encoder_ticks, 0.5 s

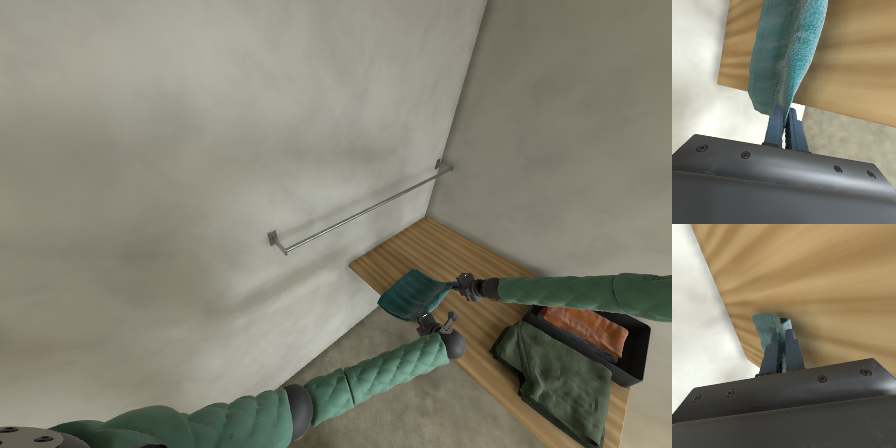R joints 79 48 -131 76 41 9 130, 863 -416 848, 55 45 -70, -47 -52 -71, 7. L joints 21 -6 -63 79 -33 -85 12, 674 -244 847, 72 24 -65, -47 -52 -71, 6. Torso joints 932. Base. Head 9 37. Camera 150 4 1705, 78 12 -61, 15 -99 -1
2942,2599,558,2917,2511,2148,3524,7,2289,1979,1333,2945,1672,1075,2183,6,932,0,0,2048,2145,2472

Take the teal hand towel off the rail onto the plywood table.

2898,2620,581,2902,2508,2169,3494,8,2311,1970,1265,2900,1705,1066,2255,6,932,0,0,2048,2146,2472
